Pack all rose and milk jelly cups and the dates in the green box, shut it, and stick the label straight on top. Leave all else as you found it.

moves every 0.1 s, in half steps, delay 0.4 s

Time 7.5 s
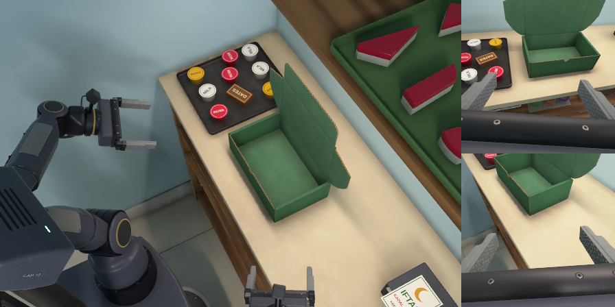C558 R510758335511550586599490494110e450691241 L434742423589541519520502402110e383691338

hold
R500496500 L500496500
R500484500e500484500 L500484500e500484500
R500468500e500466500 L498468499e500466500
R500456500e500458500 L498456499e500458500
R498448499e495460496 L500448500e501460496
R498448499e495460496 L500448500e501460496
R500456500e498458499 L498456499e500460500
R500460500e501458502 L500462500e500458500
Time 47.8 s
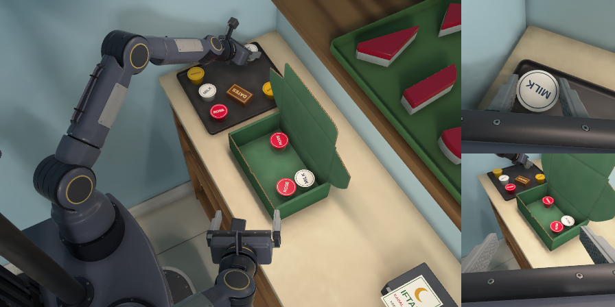C558 R493729355510550586599490494110e433663261 L497792531556562556571500429052e422708452

L484448412500508500500
L480474398500508500500
L481492394500508500500
L482500390500508500500e450466487
L481500388500508500500e457468483
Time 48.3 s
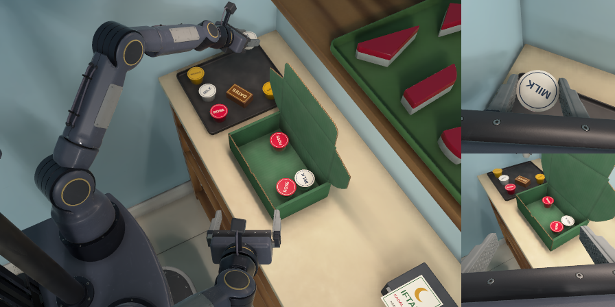C558 R493729355510550586599490494110e433663261 L496772524556562555570500428052e421692442

L481498388500510500500e464470481
L482500390500510500500
L487500390500508500500
L497500391500508500500
L514498389498510499500
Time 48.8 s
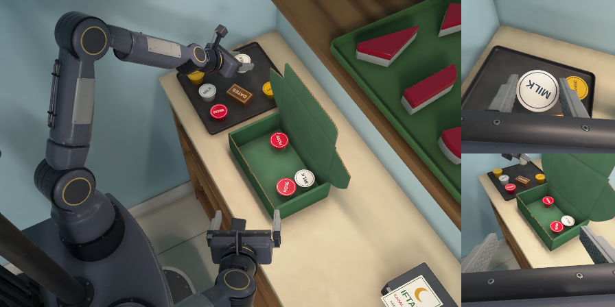C558 R493729355510550586599490494110e433662261 L491769495560561551564500424052e406679437

L533498397498510499500
L554500403500510500500
L567500416500508500500
L576498418500508500500
L577498423500508500500
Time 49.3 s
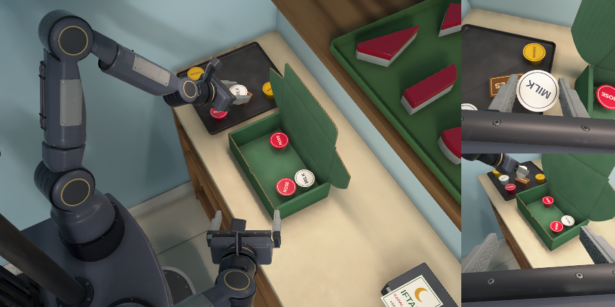C558 R493729355510550586599490494110e433662261 L490769465565561546558500418052e402673431

L577500425500510500500e565512469
L579504425500510500500
L572526432500508500500
L561552443500506500500
L535576467
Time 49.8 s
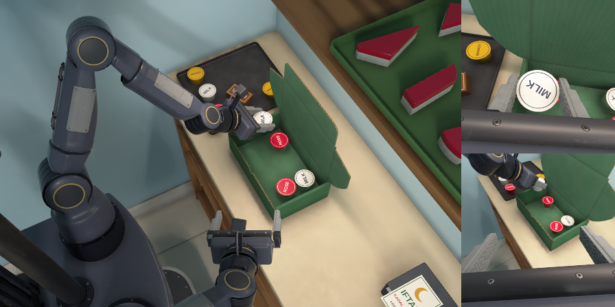C558 R493729355510550586599490494110e433662261 L508769442568561540551500414052e417675426

L510586488
L498574499
L498550499501502498510
L498524499
L496508501500500500500
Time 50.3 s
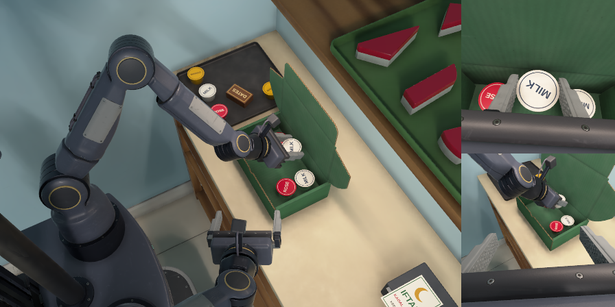C558 R493729355510550586599490494110e433662261 L526780426570562536546501411052e436684421

hold
hold
hold
hold
hold
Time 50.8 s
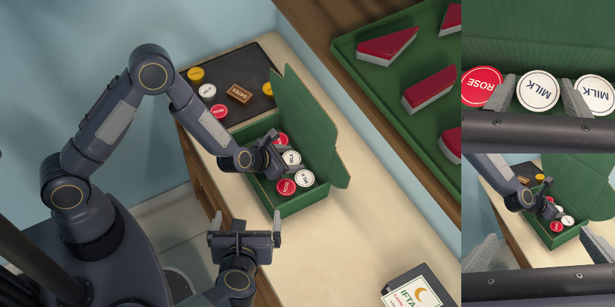C558 R493729355510550586599490494110e433662261 L526792426570561536545500411062e442694425

hold
L498498501
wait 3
L498472499
L498444501
L493418504498498499500
L483412514497496503512
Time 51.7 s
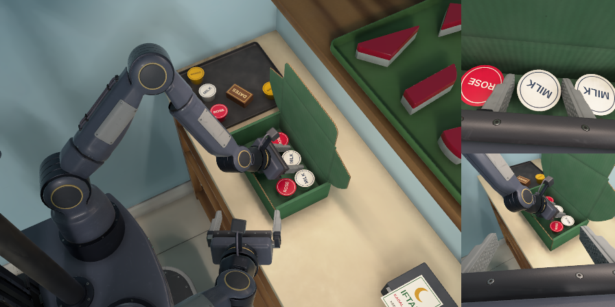C558 R493729355510550586599490494110e433662261 L525792426570562536545500411062e442694425

L462432537491488508500
L437462556488480513500
L425488570485478516500
L420502574485476516500
L417510576483474516500
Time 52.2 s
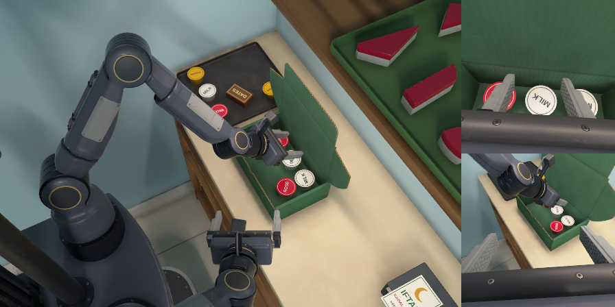C558 R493729355510550586599490494110e433662261 L523775428568563536547499412062e433682422

L418510574482474518500
L418508574484474518500
L419508570485476516500
L418510572485476516500
L418510572485478516500
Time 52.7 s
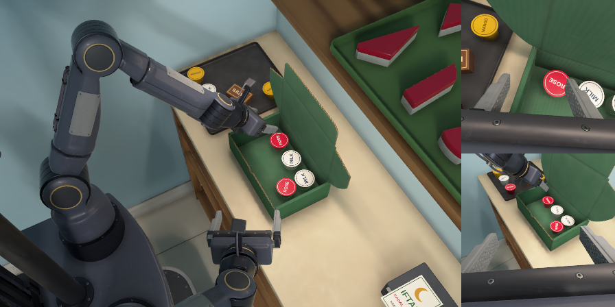C558 R493729355510550586599490494110e433662261 L503774448550577539566496425074e419673422

L421510570488482513500
L421510570490484512500
L423512569491486510500
L426514568493488508500
L438512555494492505500
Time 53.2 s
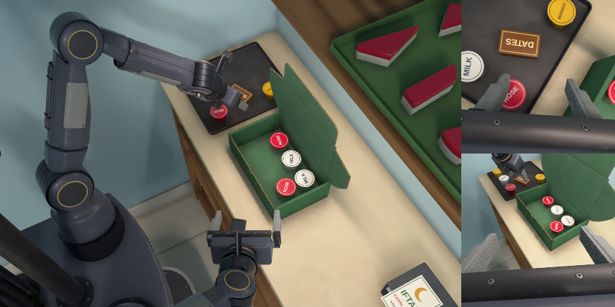C558 R493729355510550586599490494110e433662261 L481776468529589536581497442074e407674430

L455508539496494505500
L475502522
hold
L498498499
hold
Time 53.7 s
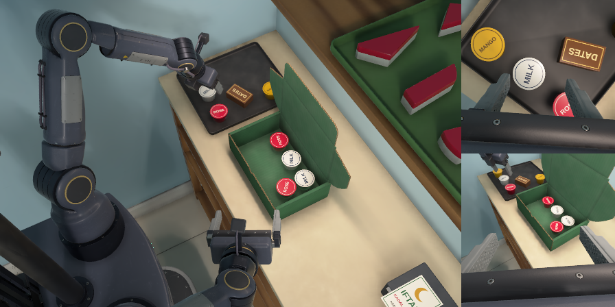C558 R493729355510550586599490494110e433662261 L462780485519593532587499451074e399676436

L500502500
L503524503
L506548508
L505558510
L506552508
L501530502
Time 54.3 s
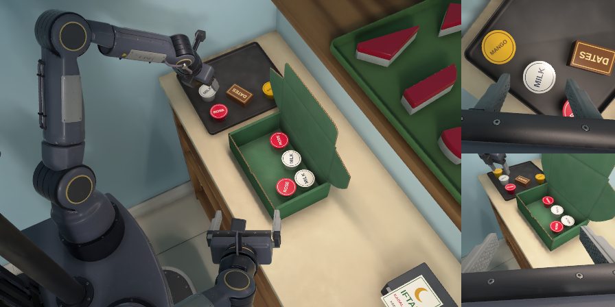C558 R493729355510550586599490494110e433662261 L461781487517593532587500452074e398677437

hold
L499498498
L499498498500500500476
hold
L500498500
